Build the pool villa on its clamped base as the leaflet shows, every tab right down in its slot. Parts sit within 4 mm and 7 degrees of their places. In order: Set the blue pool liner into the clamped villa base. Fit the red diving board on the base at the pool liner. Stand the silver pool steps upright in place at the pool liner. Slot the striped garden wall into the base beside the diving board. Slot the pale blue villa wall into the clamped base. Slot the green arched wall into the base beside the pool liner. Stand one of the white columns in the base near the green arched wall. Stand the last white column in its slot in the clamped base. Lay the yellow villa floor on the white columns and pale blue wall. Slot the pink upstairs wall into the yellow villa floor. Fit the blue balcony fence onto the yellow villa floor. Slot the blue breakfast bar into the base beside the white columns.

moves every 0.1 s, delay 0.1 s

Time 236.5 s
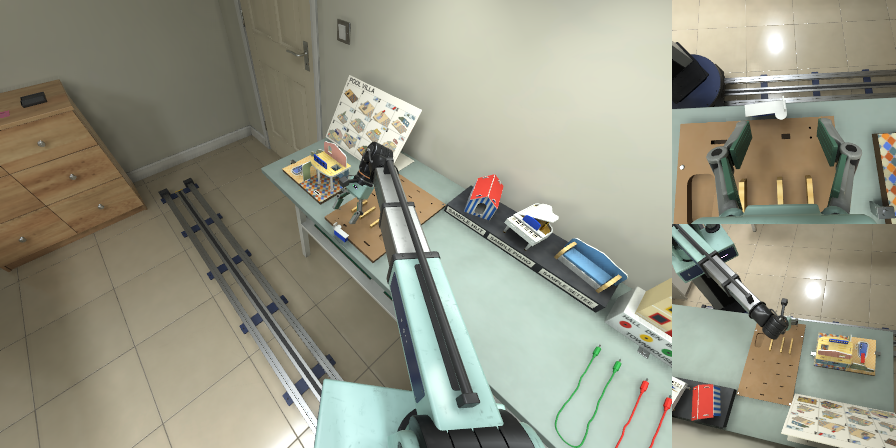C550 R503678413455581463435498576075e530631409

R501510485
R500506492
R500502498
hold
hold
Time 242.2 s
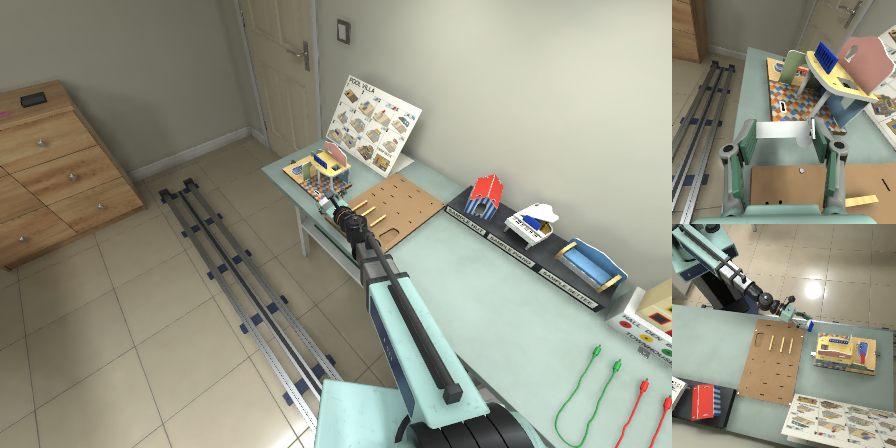C550 R487680434460529587581466548061e516656361

R495500514496523511500
R494500514496522511500
R494500514495522511500
R495501514494523511500
R495501513493523511500
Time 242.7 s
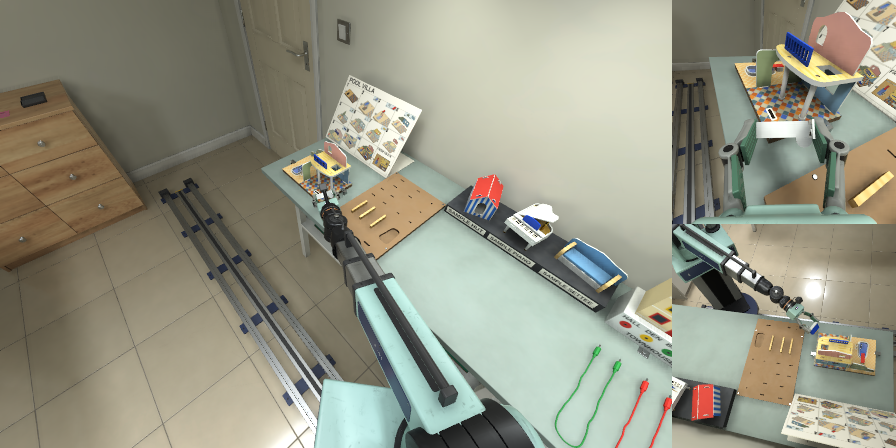C550 R485680440485530594596482521061e503656363

R494501512493522511500
R495501512492522510500
R494501512491522510500
R495501512491522510500
R494501512490522510500
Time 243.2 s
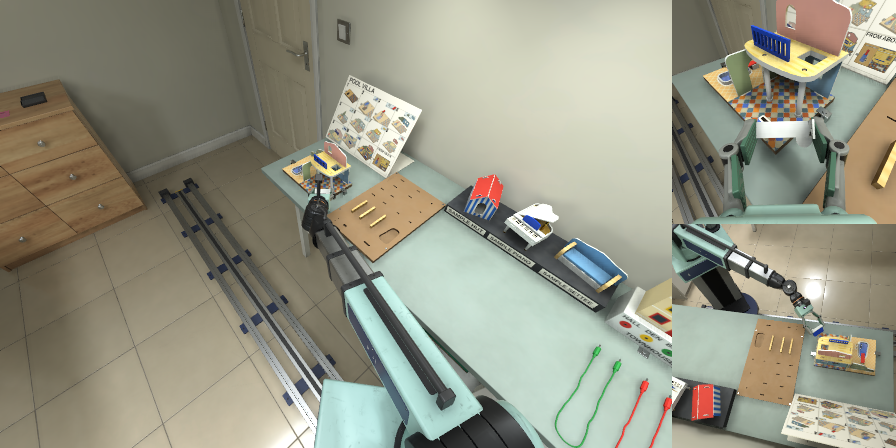C550 R483680445509540591600497491061e489653370

R495501512490522510500
R494501512489521509500
R495501511488521509500
R495501511488521509500
R495501510487521509500
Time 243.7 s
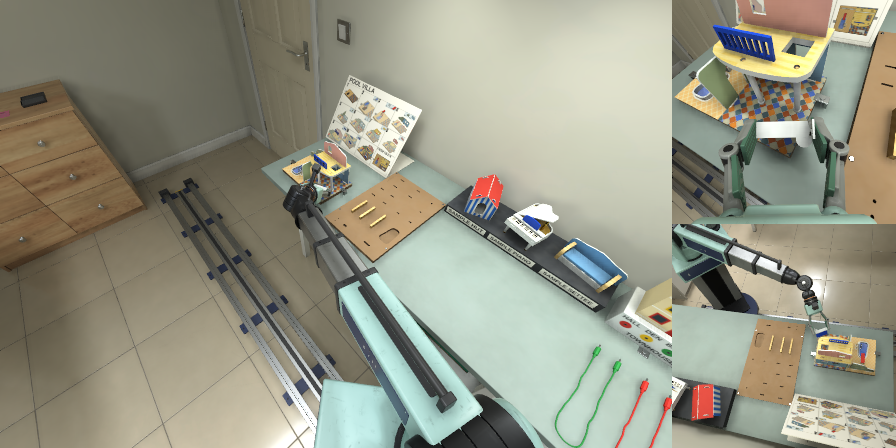C550 R481681450529555578592507461061e476646382

R494502510486520508500
R494501510486520508500
R494501510485519507500
R494501511485519507500
R494501512486517506500
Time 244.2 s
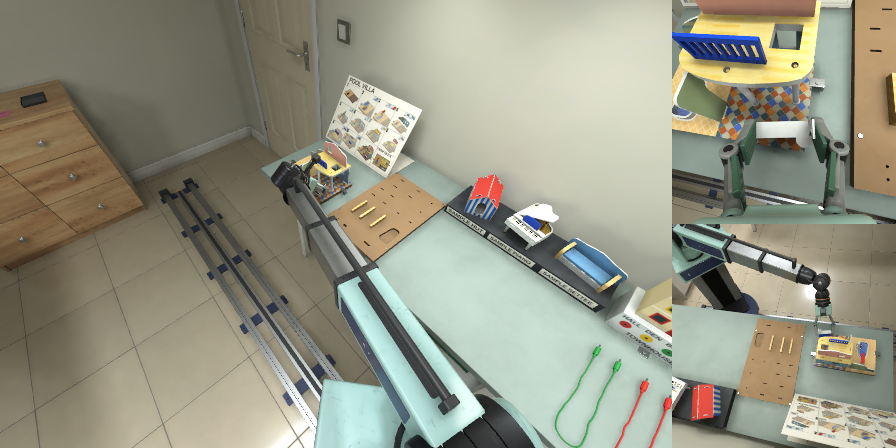C550 R479681454541573555576506435061e467638399

R493503512487514505500
R494506512491509503500
R495509510494505502500
R497509506
hold
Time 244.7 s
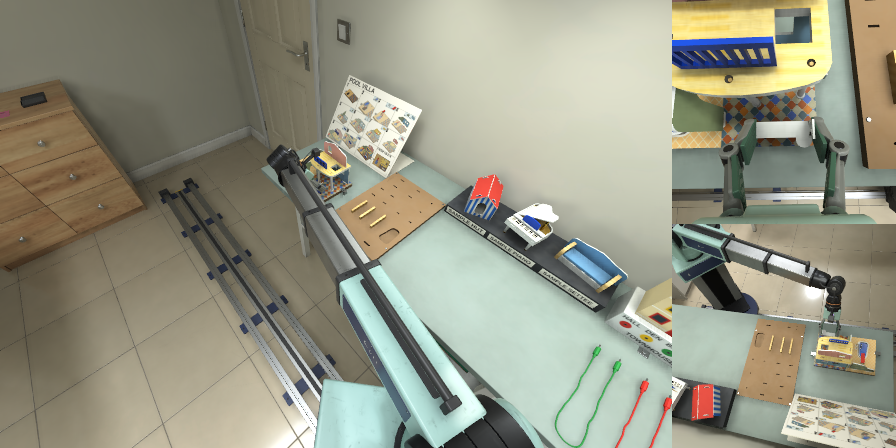C550 R476684459544582537565500424061e462635414

hold
hold
hold
R500500500502500498500
R500501501503500497500
R500503500503500497500
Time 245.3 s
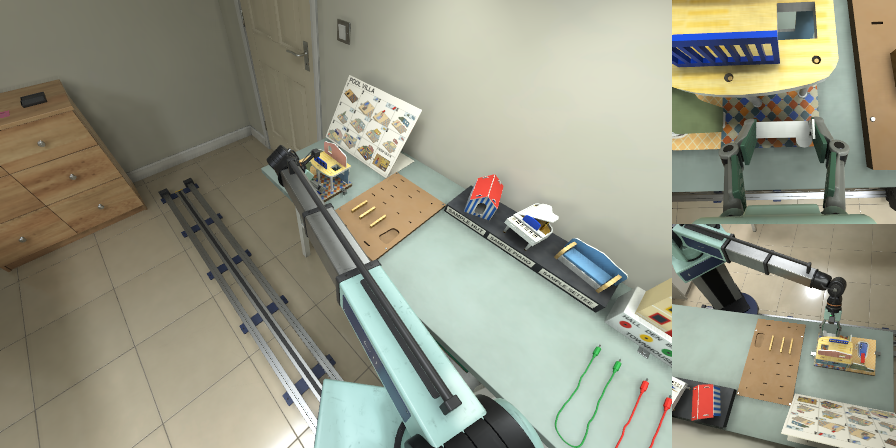C550 R476685459545581538565500424061e462636416

R500505500
R500506500
R500506500
R500508500
R500510501
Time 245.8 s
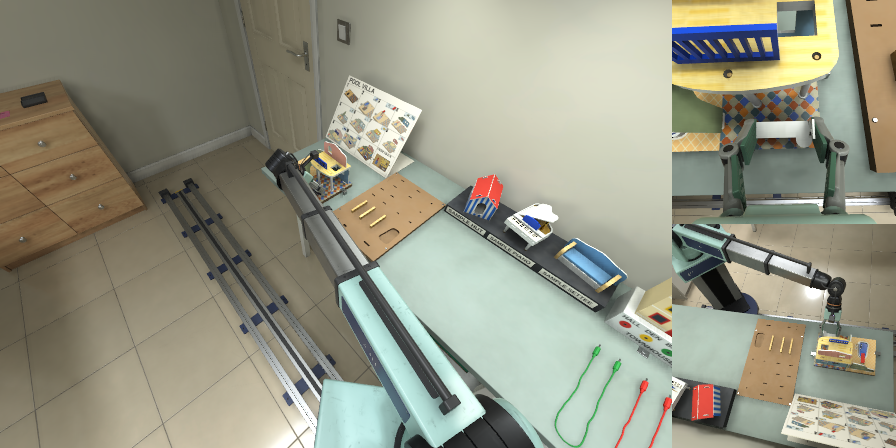C550 R476685459547579540565500424061e460638415

hold
hold
R500510500
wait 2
R500506500
R500502500
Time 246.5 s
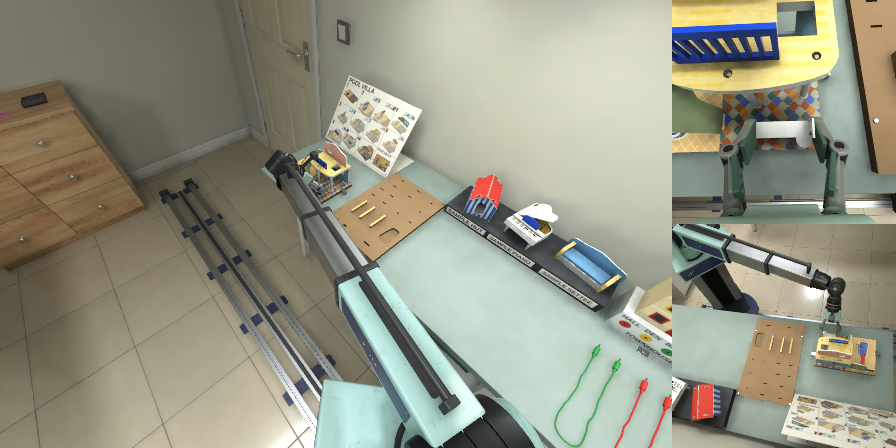C550 R476686460547578541565501424061e460639415

R500498500
R500496500
R500495500
hold
hold
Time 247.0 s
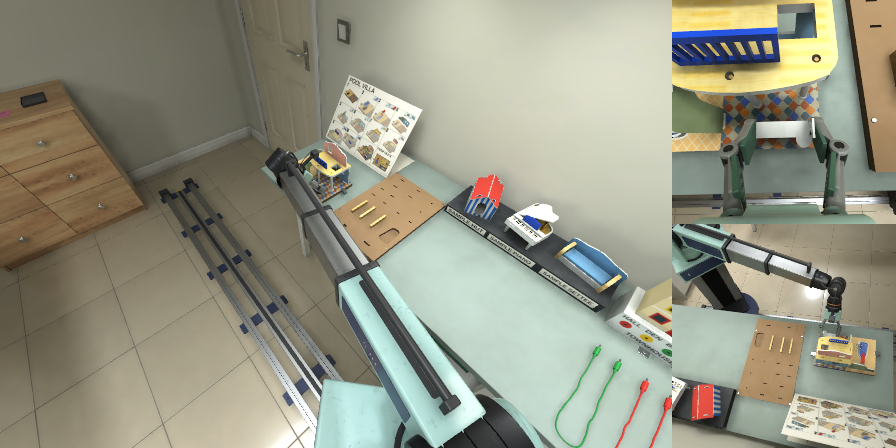C550 R476685459546580539565500424061e461637415

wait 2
R499500500501500499500
R499502500501500498500
R499504500
R500505500501500499500
R500506500
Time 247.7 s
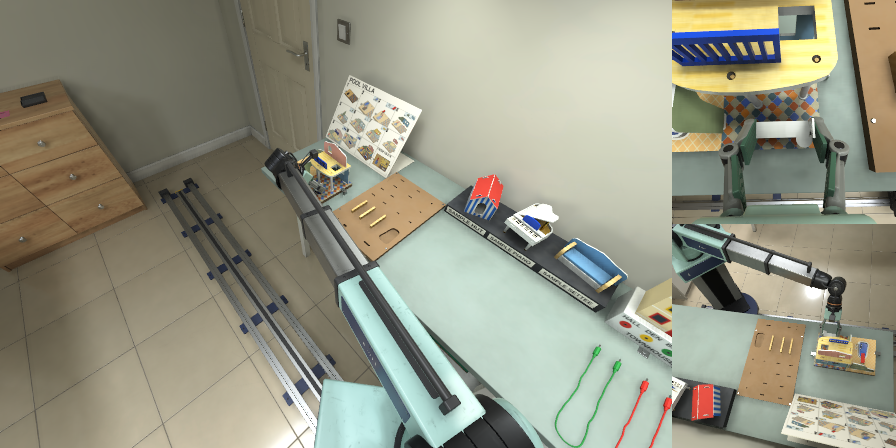C550 R476685459547578540565500424061e460638414

R500507499
R500507499
R500509500
R500510500
hold
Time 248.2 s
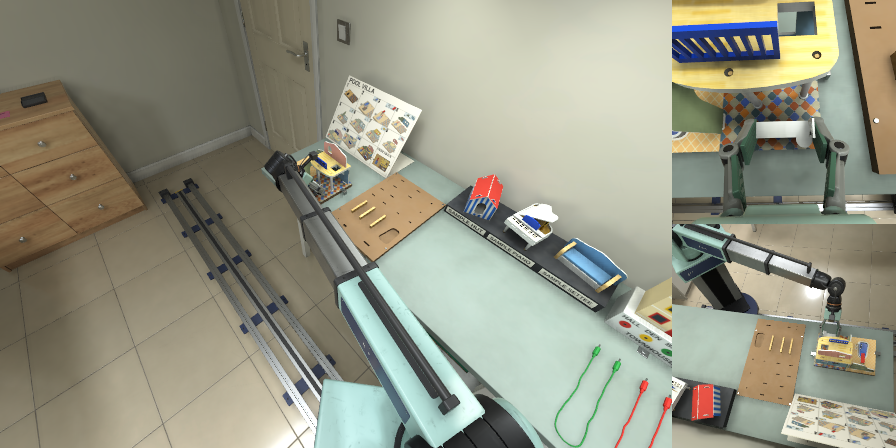C550 R476686460548577541565501424061e459640414

hold
R500506500
R500502500
R500498500
R500495500
hold
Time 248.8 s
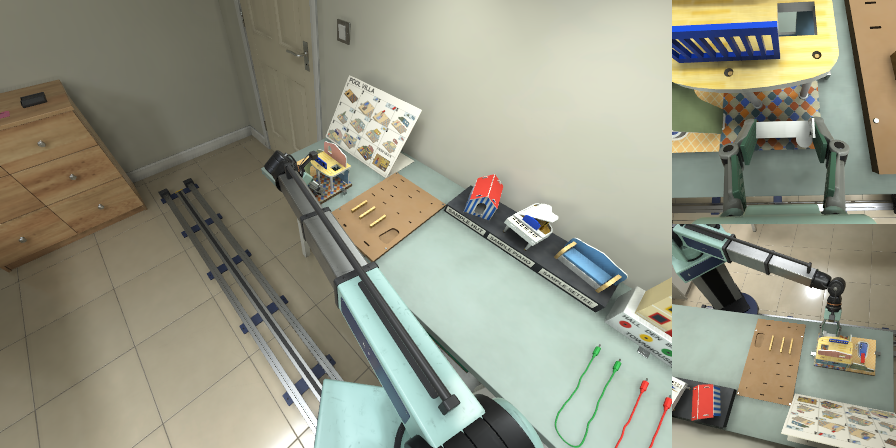C550 R476686459548578541565501424061e460639414

hold
hold
R500499500
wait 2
R500501500
R499502500
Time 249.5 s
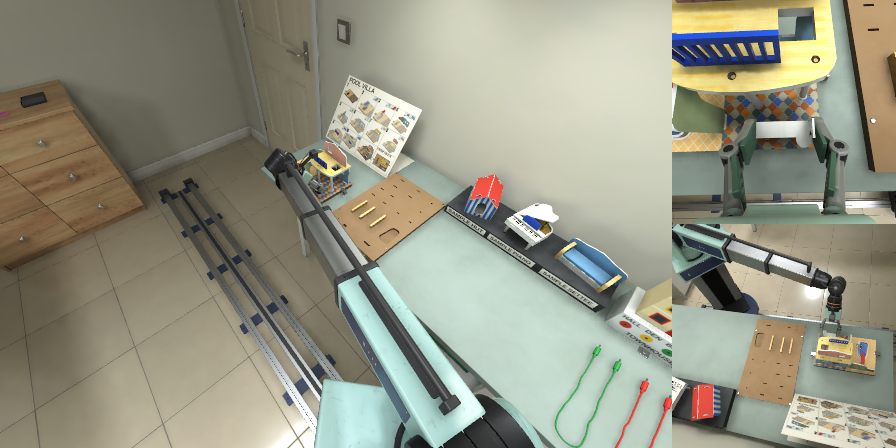C550 R476684459548578540565500424061e460638414

R499504500
R499505500
R500506499
R500507499
R500507500
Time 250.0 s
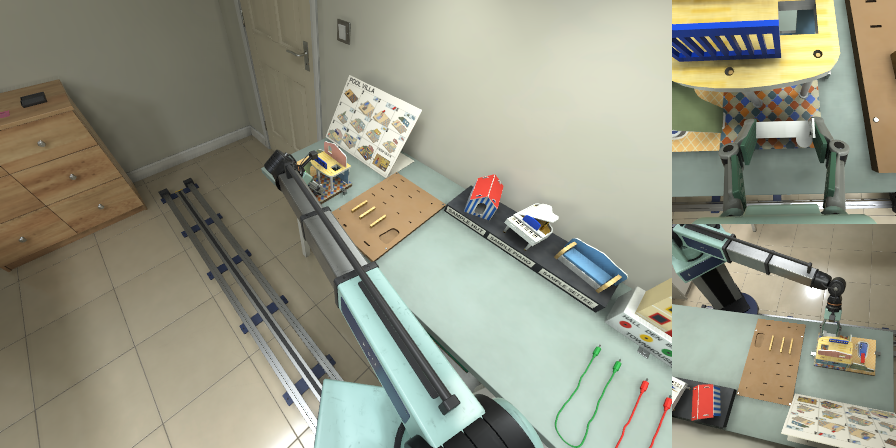C550 R476686459548578540565500424061e460639414

R500507500
hold
R500503500
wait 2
R500501500499500500515
hold
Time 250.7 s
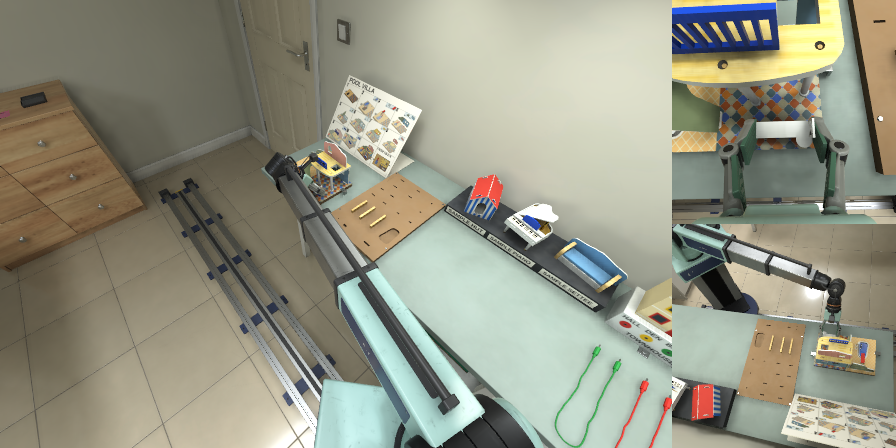C550 R476688459548578541565500424061e460641414

hold
hold
hold
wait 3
R495490496
R489480491
